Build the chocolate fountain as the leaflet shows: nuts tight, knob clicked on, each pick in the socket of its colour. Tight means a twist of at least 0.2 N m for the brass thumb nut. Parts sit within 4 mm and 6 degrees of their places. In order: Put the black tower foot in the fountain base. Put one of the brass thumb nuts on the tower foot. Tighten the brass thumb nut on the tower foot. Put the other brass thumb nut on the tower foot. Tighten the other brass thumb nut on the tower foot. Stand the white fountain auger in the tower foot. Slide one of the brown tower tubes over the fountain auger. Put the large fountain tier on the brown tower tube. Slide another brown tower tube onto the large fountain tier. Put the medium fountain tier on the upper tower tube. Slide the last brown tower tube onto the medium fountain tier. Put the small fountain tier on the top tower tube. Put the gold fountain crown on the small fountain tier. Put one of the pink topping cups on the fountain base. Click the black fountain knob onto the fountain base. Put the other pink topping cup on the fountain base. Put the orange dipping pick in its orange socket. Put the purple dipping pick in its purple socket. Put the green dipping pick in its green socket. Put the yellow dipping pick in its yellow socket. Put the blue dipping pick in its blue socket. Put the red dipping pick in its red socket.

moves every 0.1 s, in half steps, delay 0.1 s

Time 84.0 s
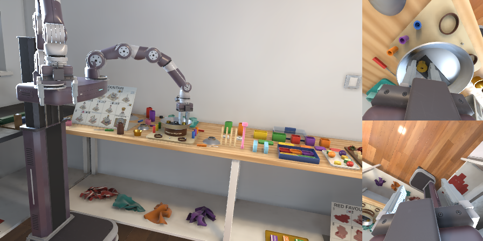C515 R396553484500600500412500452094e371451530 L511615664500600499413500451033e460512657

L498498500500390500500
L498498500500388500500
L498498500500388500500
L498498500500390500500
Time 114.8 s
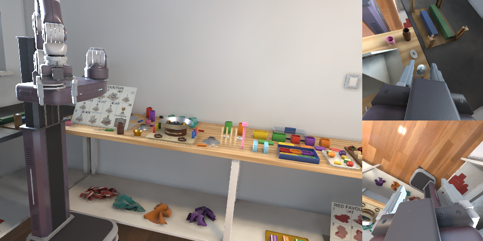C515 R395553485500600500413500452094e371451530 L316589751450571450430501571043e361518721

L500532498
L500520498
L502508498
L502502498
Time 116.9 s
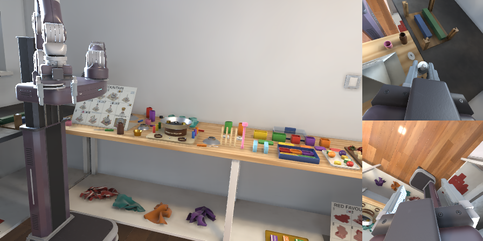C515 R395553485500600500412500452094e371451530 L317578752442569457439497579027e364508720

L553396521500536510500
L567404525500538510500
L577414526502538510500
L587424524502538508500
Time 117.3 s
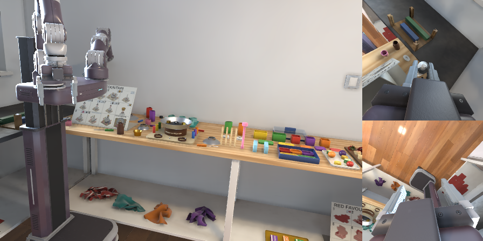C515 R395553485500600500412500452094e371451530 L329558757428565477463493593027e375486714

L593434522502538506500
L599444519502538506500
L603450517502538506500
L607458513502538506500
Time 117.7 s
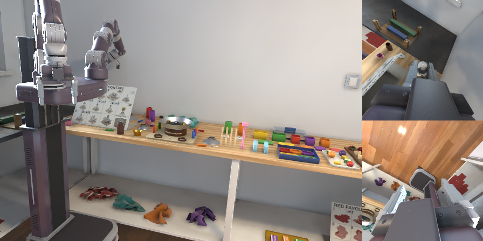C515 R395553485500600500413500452094e371451530 L349545762421561500491489599027e387474706

L609464511502538504500
L608470505502540504500
L610474501502540504500
L612480495502540504500
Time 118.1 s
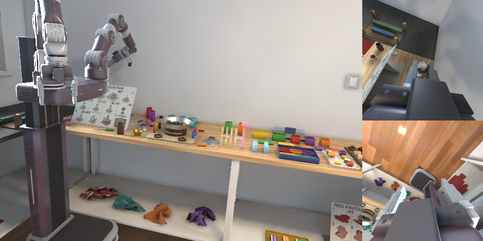C515 R395553485500600499413500452094e371451530 L372538764422558524520488597027e398466697

L612486491502538502500
L609490487500538502500
L609494481500540502500
L611496477500540502500
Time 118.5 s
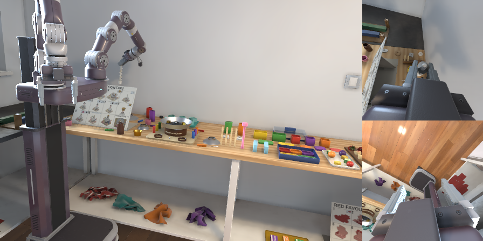C515 R395553485500600500413500452094e371451530 L395535761430556545547488587027e407462689

L609500473500540500500
L607504467500540500500
L606508461498540500500
L604510457498540500500
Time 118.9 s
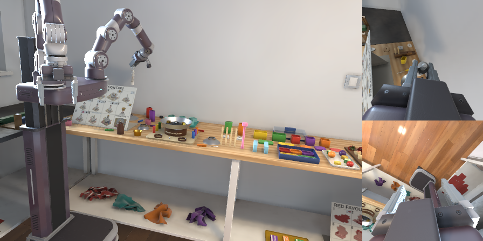C515 R395553485500600500413500452094e371451530 L415535756444555562568488572027e414460680

L602512453498540502500
L600514449498540502500
Re500502500 L597518445496540500500e527494469
L593520439496540500500
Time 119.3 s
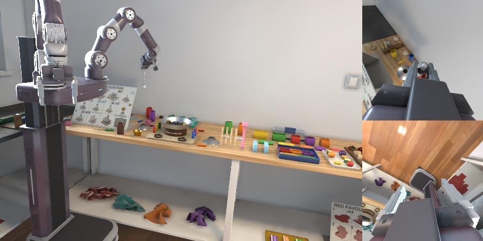C515 R395553485500600500413500452094e371451530 L439538745466555576588490547027e419459672

L591522438496540500500
L589524434496540502500
L585526430496540502500
L582528424494540502500
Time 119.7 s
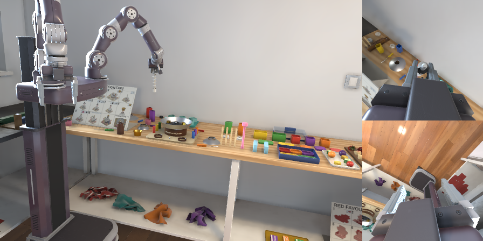C515 R396553485500600500412500452094e371451530 L459542731488556582598492520027e424458665

L578530422494540502500
L574530418494540502500
L572532416494540502500
L568534415492540504500
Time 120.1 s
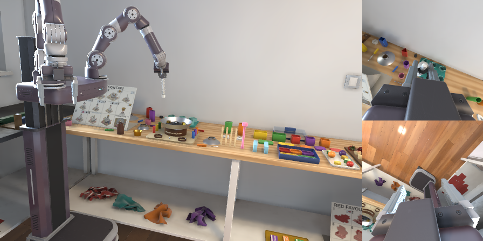C515 R396553484500600500412500452094e371451530 L475549714510559580599495491027e428460658

L566536413492540504500
L562536411494540504500
L558538407494540504500
L553540405492540506500
